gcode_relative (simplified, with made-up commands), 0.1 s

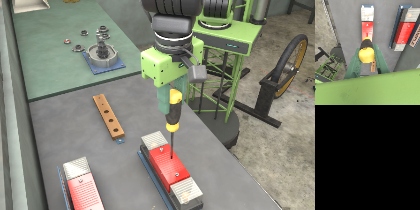R 1012 204 1201, 0 1 -100, 93 -36 -1, 30. Base. Camera 1406 380 1566, -68 -36 -64, -47 88 0

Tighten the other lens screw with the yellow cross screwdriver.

G91 G1 X-1.6 Y-2.7 Z0.1 A-0.2 B-0.1 C8.5 S21.2
